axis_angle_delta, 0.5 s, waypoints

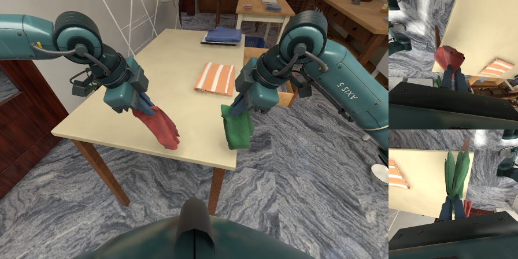R 458 -106 353, 27 31 -91, -96 1 -28, 7. L 462 117 353, 27 -32 -91, 96 -1 29, 8. Base. Head 0 46. Camera 109 -1 637, 70 0 -72, 0 -100 0

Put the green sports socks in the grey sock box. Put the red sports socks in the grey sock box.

right position: 0.0 0.1 0.0; rotation: -0.67 0.03 0.74 0.1
left position: 0.1 0.1 0.0; rotation: -0.66 0.53 0.52 0.1; gripper: 0.8
base: -2.3 -6.3 2.4
head: 0.1 0.0
